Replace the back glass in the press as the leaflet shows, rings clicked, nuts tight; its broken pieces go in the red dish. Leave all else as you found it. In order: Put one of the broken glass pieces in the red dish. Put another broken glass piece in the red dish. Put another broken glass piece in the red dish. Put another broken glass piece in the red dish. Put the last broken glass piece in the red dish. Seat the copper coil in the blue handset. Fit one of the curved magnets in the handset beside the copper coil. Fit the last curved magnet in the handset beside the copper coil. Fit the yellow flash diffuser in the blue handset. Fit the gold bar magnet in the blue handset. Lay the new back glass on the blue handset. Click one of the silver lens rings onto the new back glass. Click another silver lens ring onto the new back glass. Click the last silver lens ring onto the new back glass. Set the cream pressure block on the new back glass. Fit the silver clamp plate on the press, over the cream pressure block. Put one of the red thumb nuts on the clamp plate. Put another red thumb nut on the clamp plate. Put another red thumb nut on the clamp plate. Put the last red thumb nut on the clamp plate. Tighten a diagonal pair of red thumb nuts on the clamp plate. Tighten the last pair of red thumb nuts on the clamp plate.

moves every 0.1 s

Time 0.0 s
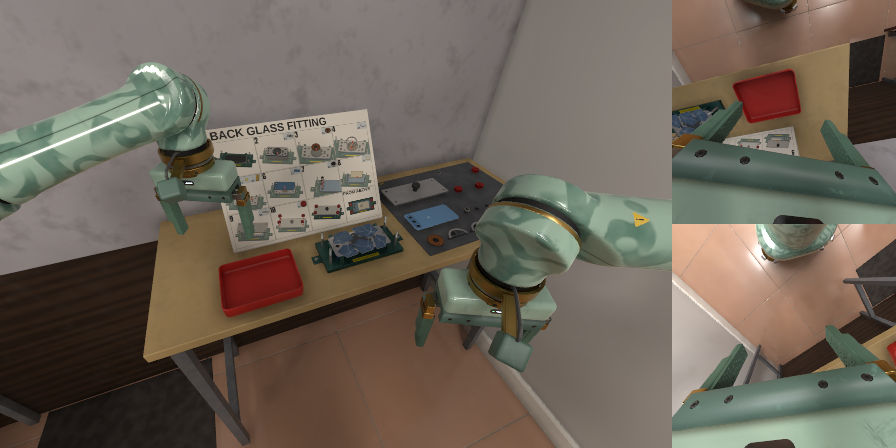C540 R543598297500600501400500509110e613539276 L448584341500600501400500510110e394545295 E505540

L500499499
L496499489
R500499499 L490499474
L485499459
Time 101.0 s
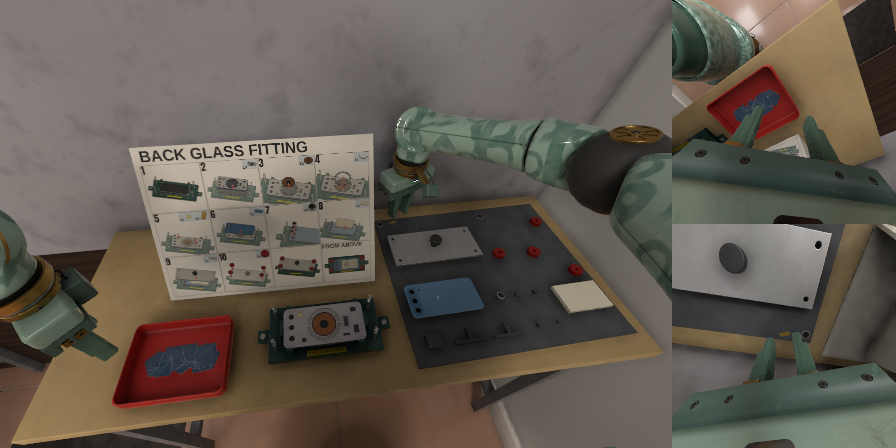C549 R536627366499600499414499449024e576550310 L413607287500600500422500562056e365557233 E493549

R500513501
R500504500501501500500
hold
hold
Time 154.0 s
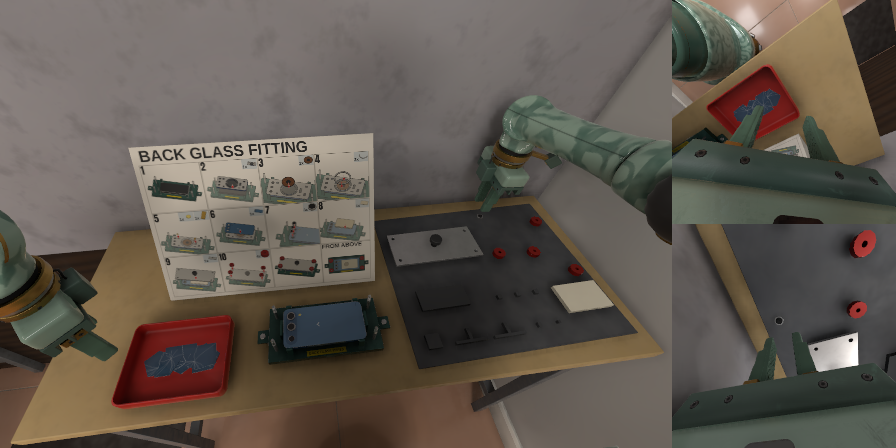C549 R588626371499600499509499400024e598554301 L413607287500600500422500562056e365557233 E493549

R505522506501495499500
R501513502
hold
hold
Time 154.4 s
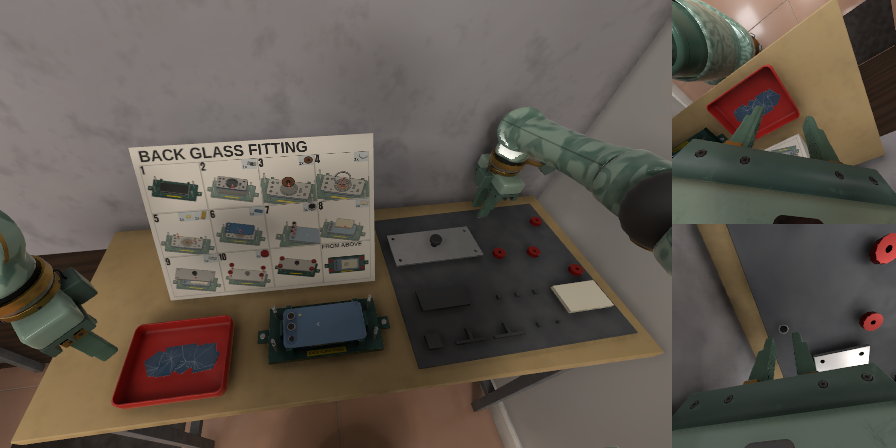C549 R588631372500600500512500401024e593557302 L413607287500600500422500562056e365557233 E493549

hold
hold
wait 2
R502508499500500500497
R504514499
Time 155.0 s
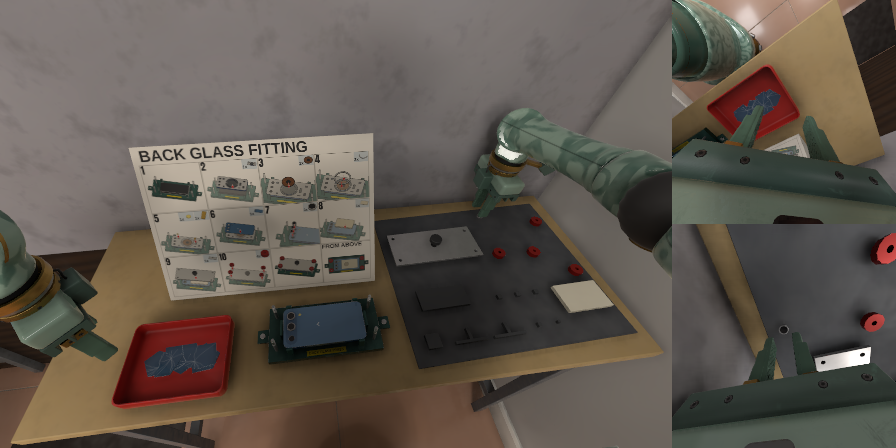C549 R589632372500600500512500401021e593558302 L413607287500600500422500562056e365557233 E493549

R503512500
R500506500
R500504500
R500503500
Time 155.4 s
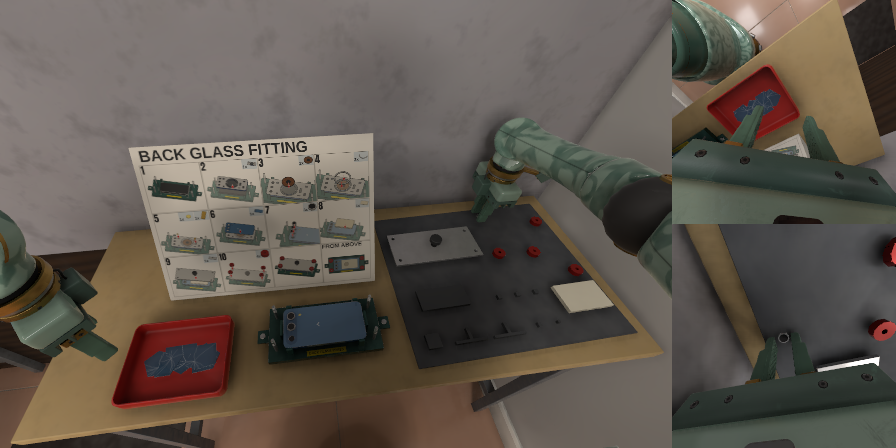C549 R589636372500600499512500401021e590560303 L413607287500600500422500562056e365557233 E493549

R500502500
hold
hold
R500501500
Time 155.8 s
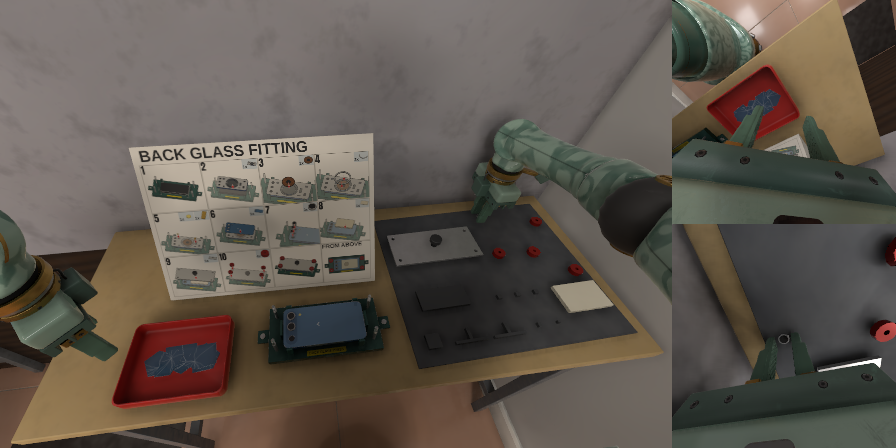C549 R589637372500600500512500401021e590560303 L413607287500600500422500562056e365557233 E493549

R500502500
hold
hold
hold
R500502499501500500497
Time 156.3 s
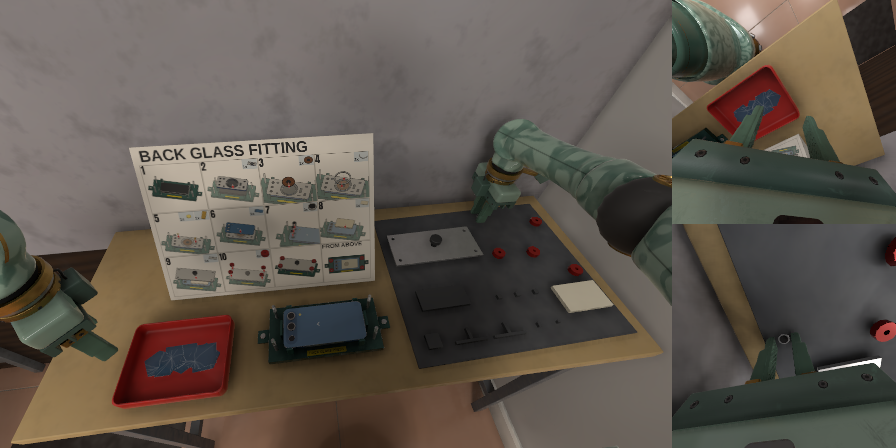C549 R589637372500600499512499401021e590560303 L413607287500600500422500562056e365557233 E493549

hold
R500502500500500500497
hold
R500502501501500501497
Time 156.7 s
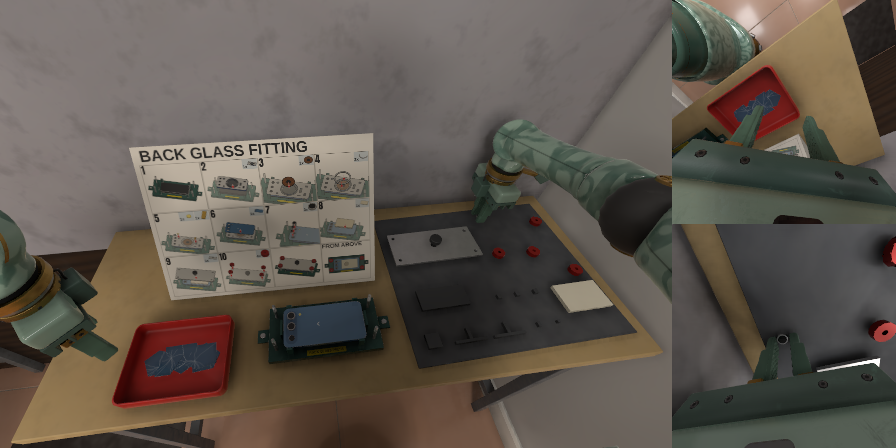C549 R589637372501600499512499401017e590560303 L413607287500600500422500562056e365557234 E493549

R500502501501500501500
R500502501501500500497
hold
hold
